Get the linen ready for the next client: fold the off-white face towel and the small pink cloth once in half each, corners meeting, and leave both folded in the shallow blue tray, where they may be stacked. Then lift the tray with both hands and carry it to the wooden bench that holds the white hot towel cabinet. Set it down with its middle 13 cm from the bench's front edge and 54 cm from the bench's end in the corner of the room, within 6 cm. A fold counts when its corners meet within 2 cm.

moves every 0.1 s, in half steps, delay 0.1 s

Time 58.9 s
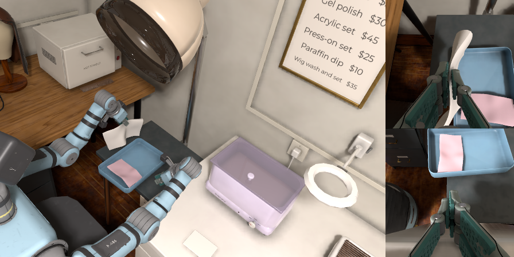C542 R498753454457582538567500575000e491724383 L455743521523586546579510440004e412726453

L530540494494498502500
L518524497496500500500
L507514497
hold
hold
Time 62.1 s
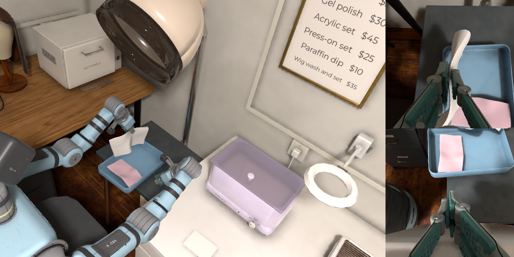C542 R498753454457582538567501575000e491723383 L461751520521588542580509440004e416724451

L505538496502498504500
L507540491503498503500
L508542488506498504500
L514538481507500506500
L519534477506500508500
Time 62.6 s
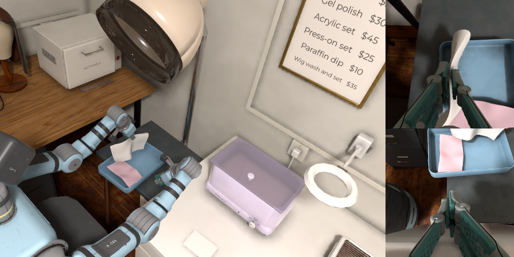C542 R498753454457582538567501575000e491723383 L462761518518588544580512442004e417729448

L522532474506498510500
L522530474508498510500
L523530471508500510500
L525530470508500510500
L525528470506500510500
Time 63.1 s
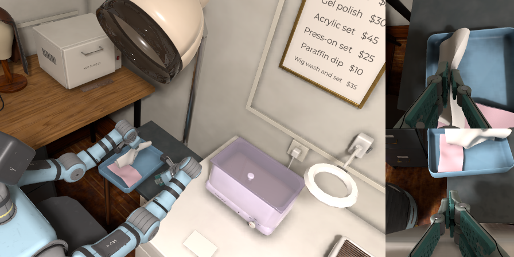C542 R498753454457582538567501575000e491723383 L467769512511586549579523443004e421732440

L527526472506500510500
L525526472506500510500
L526526470508500508500
L526526470507502506500
L527526472506502508500
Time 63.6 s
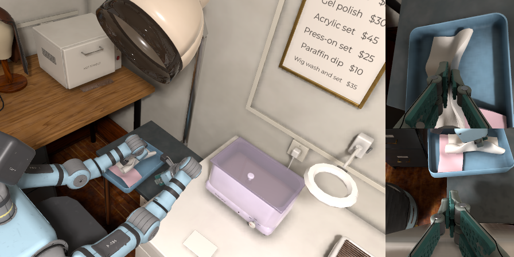C542 R498753454457582538567501575000e491723383 L474776505504584555577533445004e427732434

L528524473506500508500
L528522473505500507500
L522518480502500504500
L516516487501500502527
hold
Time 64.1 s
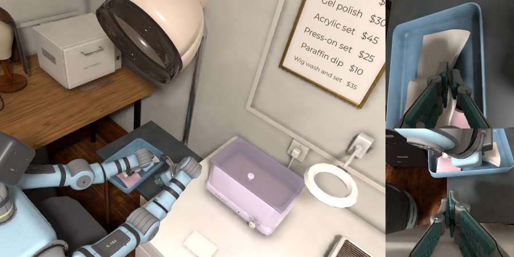C542 R498753454457582538567500575000e491724383 L480782498499581559574540446004e432727430

L506506500
hold
hold
hold
hold
L502498499497500499500
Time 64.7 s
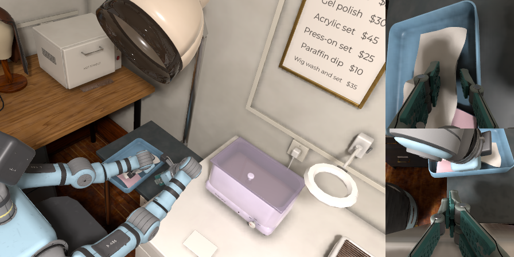C542 R498753454457582538567501575000e491723383 L480783497499581559574540446031e433725430

L500492500495500493500
L496482502492500486500
L490470506492500482500
L479462513492502475500
L470460521491502473504
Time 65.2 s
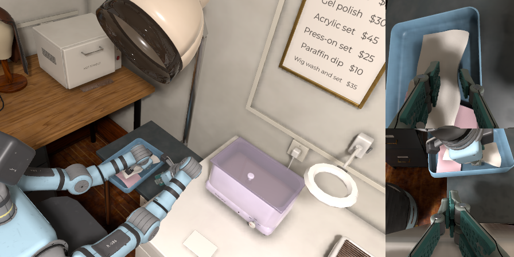C542 R498753454457582538566501575000e491723383 L479778497507584554577530444031e429734429

L454468530494502474500
L438476538496502476508
L423484545502500478500
L418492547503500481504
L423496545502500484500
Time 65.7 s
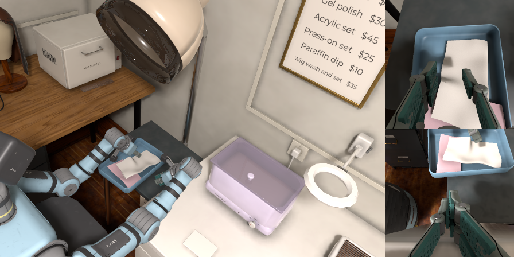C542 R498753454457582538566501575000e491723383 L465769506528582550581509442040e413746435

L430496540503500486500
L449498529503500490500
L470500517500500496500
L488500507501500497500
hold
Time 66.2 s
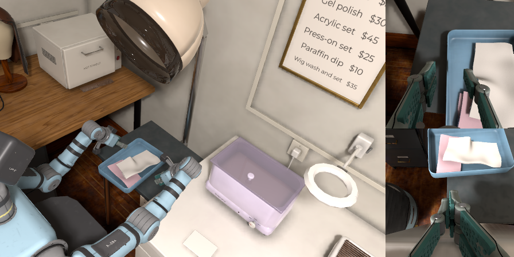C542 R498753454457582538567501575000e491723383 L449768515537577551581500441044e396751442

hold
L501502497
L503502497498500501495
L512506497495500504500
L525508498492500506482
L544510497487502510500
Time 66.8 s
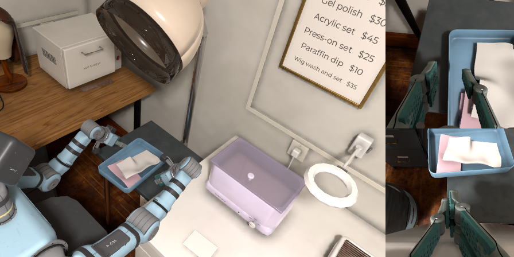C542 R498753454457582538567501575000e491723383 L449769515537578551581500441039e396750443

L556510494482502514479
L562510494479502517500
L562510494479502517483
L559512491482502514500
L549516488487502510500
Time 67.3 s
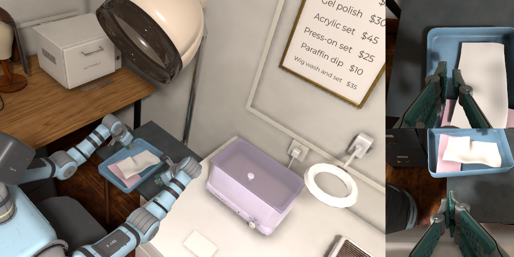C542 R498753454457582538567500575000e491724383 L463772515527590536580500440002e413734447

L532524489493500505500
L515530489498500501500
L504528490
L497520486
L491510484
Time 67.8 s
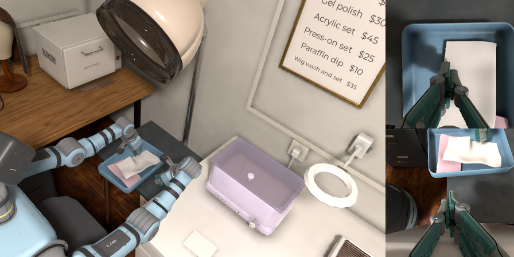C542 R498753454457582538567501575000e491724383 L470778513522593529580500439000e420722449

L489504483
L489504483
L489504483
L489504483
L489502483
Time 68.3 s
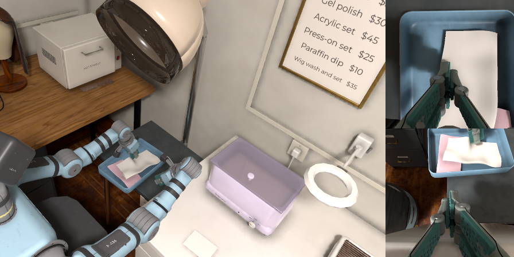C542 R498753454457582538567501575000e491723383 L468779509523593530580500439000e417732445

L492494490
L495486498498500501510
L491474504502500499507
L483468511506500498519
L469474519511500491500
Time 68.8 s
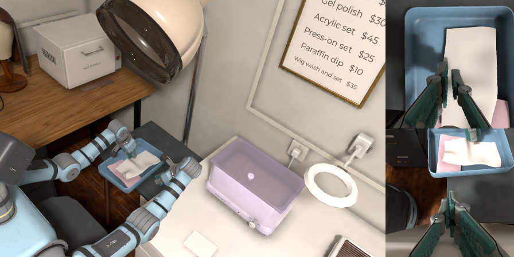C542 R498753454457582538567501575000e491723383 L465776507523592530580500439005e415736444

L454482525520500485533
L446488527523500482500
L446490527525500481540
L455494523520500485540
L471496514514500492500
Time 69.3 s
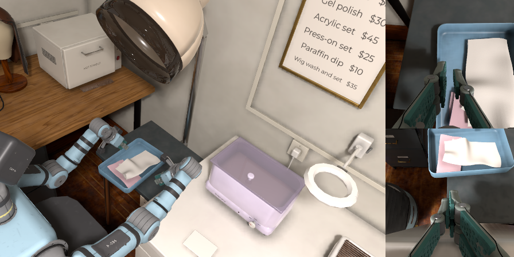C542 R498753454457582538566501575000e491723383 L453770514535582546580499440018e400748443

L485498506509500496500
L496500500504500498500
hold
L502502499
L503502497500500500493
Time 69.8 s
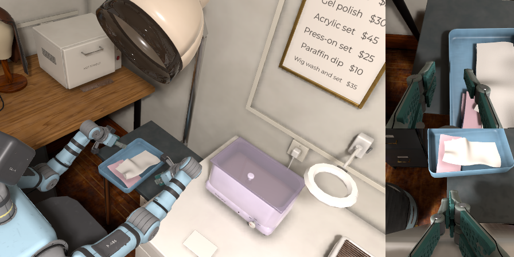C542 R498753454457582538567501575000e491723383 L448769516539577551580500439045e394751443

L502504484498502501500
L503508464495504504483
L505508444494504507500
L508508430492506508480
L509510423490508508500
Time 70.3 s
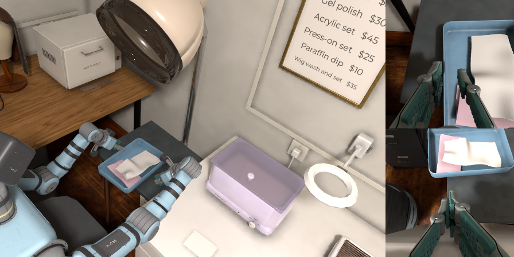C542 R498753454457582538566501575000e491723383 L449770509538579548578500438024e395753440

L510512420490508508483
L511516426490508506500
L511520437492506506500
L509528453493504505500
L509534468
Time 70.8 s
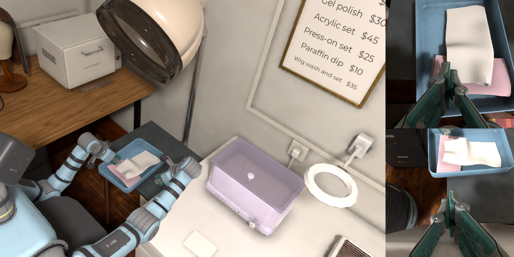C542 R498753454457582538566501575000e491723383 L450773490536584540575500433000e399759429

L507532486
L506526498
L508514508
L510506513
L508500514
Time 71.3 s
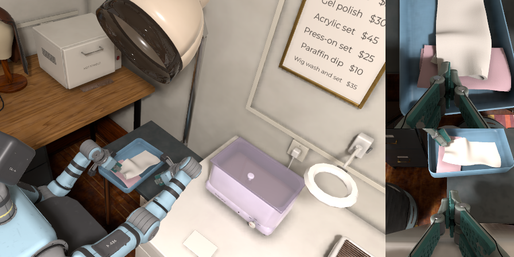C542 R498753454457582538567501575000e491724383 L452780488535585539574500433000e399760425

L506500515
L504500516
L504500516
L504498516
L505498517
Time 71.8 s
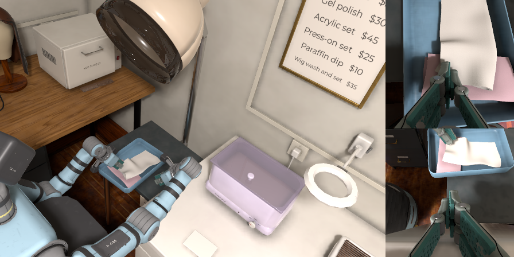C542 R498753454457582538567501575000e491724383 L453780492535585538574500433000e399758429

L504500516
L505500511
L502492506
L498484501
L492474501
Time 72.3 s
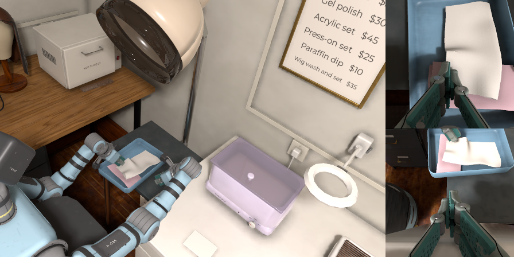C542 R498753454457582538567501575000e491724383 L454779496535585538574500433000e400756432

L489468505
L488472507
L490480508
L496490506
L500498500
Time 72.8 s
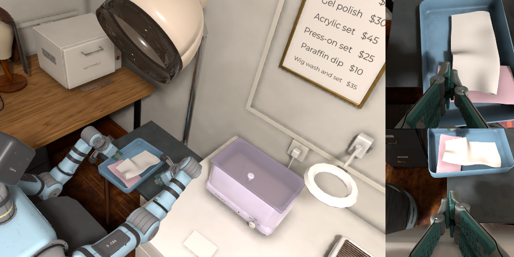C542 R498753454457582538567501575000e491723383 L450771498536585539574500433000e399754436

hold
hold
L502508488505502496500
L500512478511504489500
L498514468517508484500
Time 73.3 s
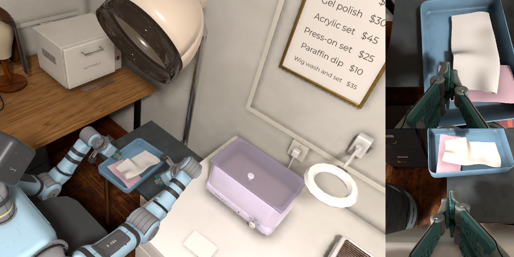C542 R498753454457582538567501575000e491723383 L450772497538583540573500432000e398755435

L499516461522508480500
L502522462518508482500
L505526470514506486500
L506530482
L505530491
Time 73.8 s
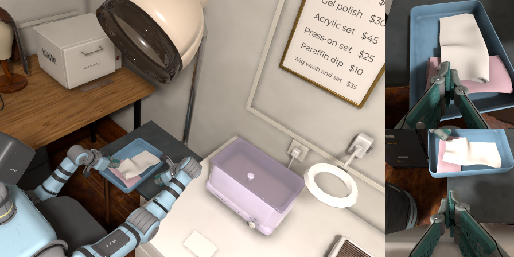C542 R498753454457582538566501575000e491723383 L450776489552570549569500428000e387765421

L504524498
L505514502
L506506508
L508502514
L508502514
